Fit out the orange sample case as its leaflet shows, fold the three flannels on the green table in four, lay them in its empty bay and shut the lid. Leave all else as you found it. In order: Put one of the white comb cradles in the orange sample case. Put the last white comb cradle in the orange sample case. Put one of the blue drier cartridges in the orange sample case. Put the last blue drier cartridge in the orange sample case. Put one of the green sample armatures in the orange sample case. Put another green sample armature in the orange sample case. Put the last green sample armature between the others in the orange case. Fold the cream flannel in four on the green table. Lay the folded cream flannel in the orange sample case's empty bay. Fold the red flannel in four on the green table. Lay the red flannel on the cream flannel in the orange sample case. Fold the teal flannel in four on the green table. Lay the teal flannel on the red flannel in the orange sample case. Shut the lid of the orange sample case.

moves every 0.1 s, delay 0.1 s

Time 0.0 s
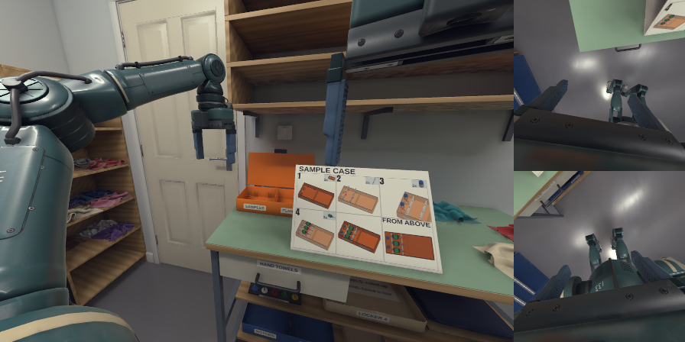C515 R533509283500600500583500445110e568479222 L473523364500600500583500444110e428497311 E534514

hold
E492501
E470505
E439509
E405515
E377519
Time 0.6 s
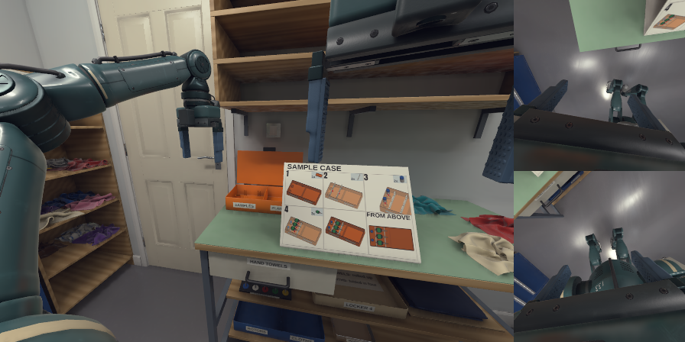C515 R527508286500600500588500453110e568479229 L460523361500600500588500452110e420497304 E529515

E357522
E348523
E351523
E366521
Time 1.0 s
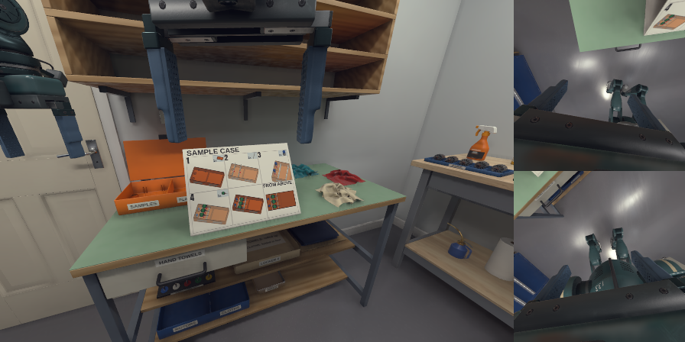C520 R492506291500600500600500506110e557477264 L396521320500600500600500505110e392495250 E497520

E393517
E428511
hold
hold
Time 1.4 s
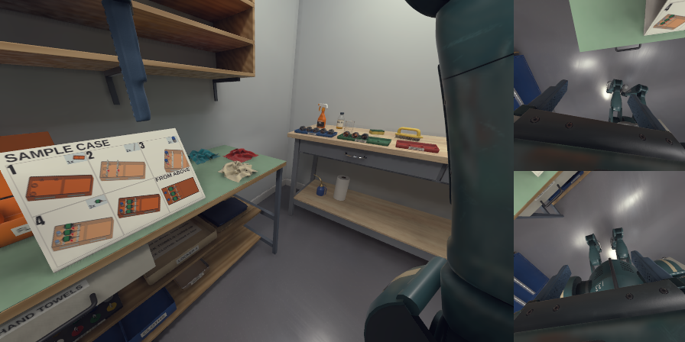C525 R462505279500600500585500553110e532475287 L364519258500600501585500552110e394493195 E468525

hold
hold
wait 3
E505500
E520498
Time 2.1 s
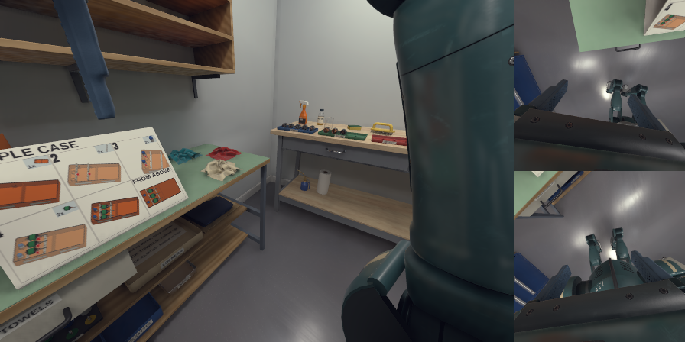C525 R459504277500600500581500558110e529475288 L362519250500600501582500557110e396493189 E465525

E545496
E574493
E603491
E628489
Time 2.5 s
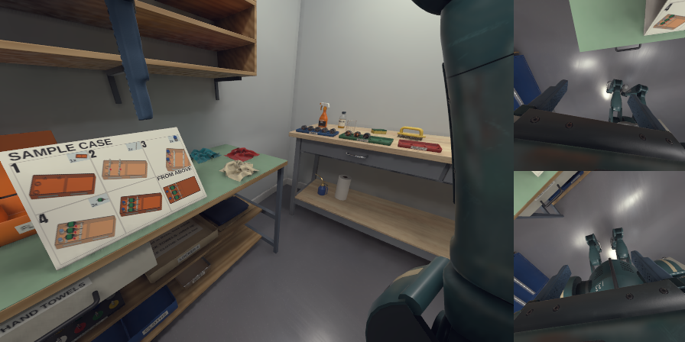C524 R469505284500600500591500541110e540475282 L369519276500600501591500540110e390493210 E476524

E649487
E664486
E674485
E677485
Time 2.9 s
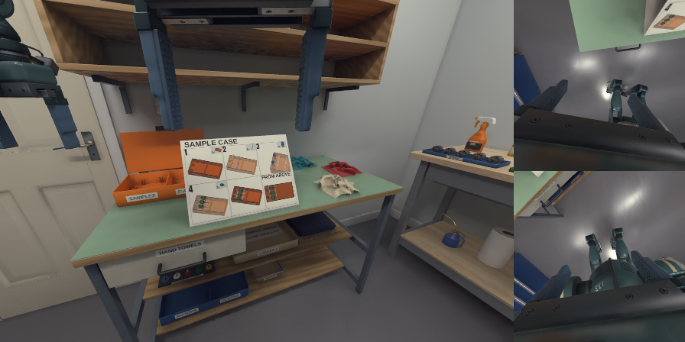C522 R503506292500600500599500490110e563476254 L412520336500600500599500489110e397494268 E507521

E674485
E665486
E649487
E627489
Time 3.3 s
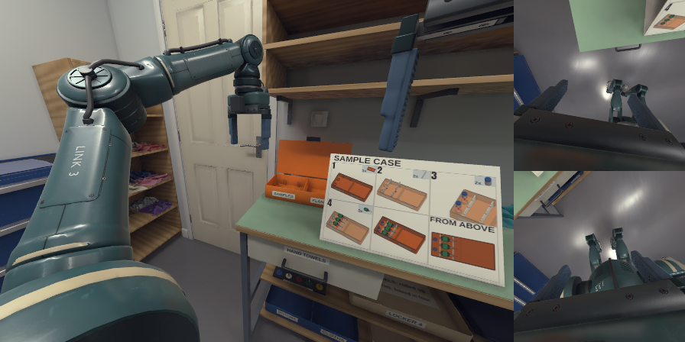C518 R546507274500600500567500426110e565478206 L508522367501600500566500425110e451496327 E549518

E601491
E572494
hold
hold
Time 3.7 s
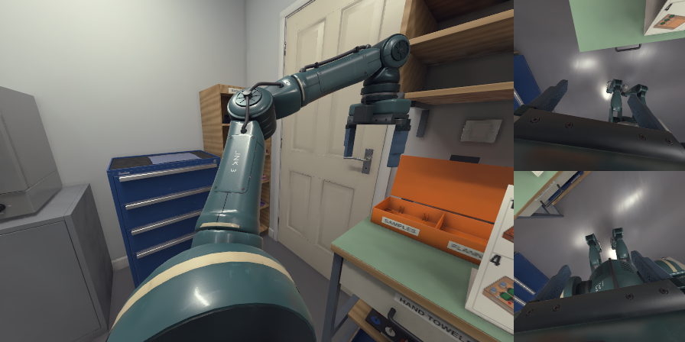C516 R563508248500600500525500403110e548479178 L572523348500600500524500403110e503497338 E576515

hold
hold
hold
hold
hold
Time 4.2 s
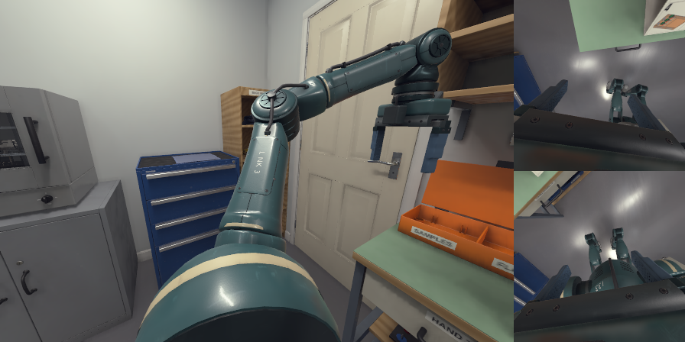C515 R564508243500600500518500402110e545479175 L580523343500600500517500402110e510497338 E580515

B501501501
B506504505
B516510514
B527517524
B537524533
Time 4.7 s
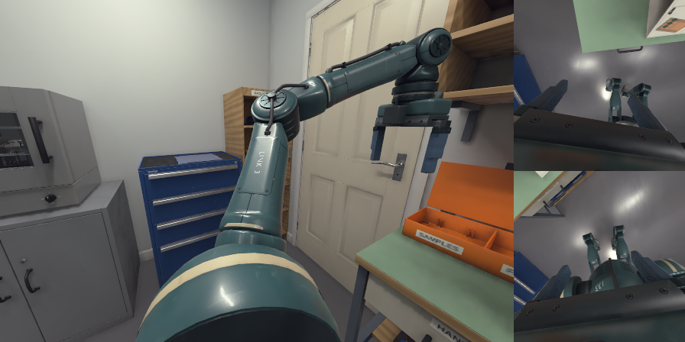C515 R564508243500600501518500402110e545479176 L580522343501600500517500402110e511497338 E580515

B544529539
B551533545
B554536548
B556538550
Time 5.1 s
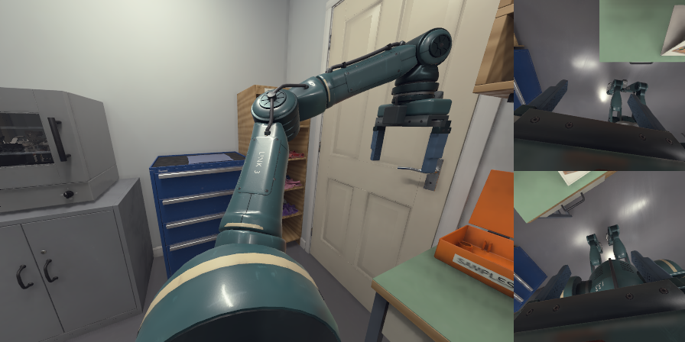C515 R564509243500600500518500402110e545479175 L580523343501600500517500402110e510497338 E580515

B556538550
B553536548
B548532544
B541527537
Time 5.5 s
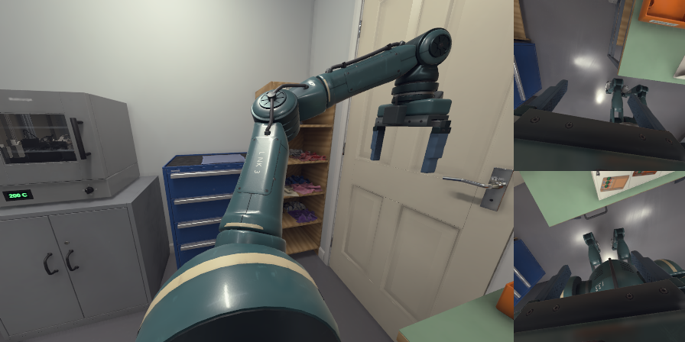C515 R564509243500600500518500402110e545479175 L580523343500600500517500402110e510497338 E580515

B533521529
B522514520
B512507511
hold
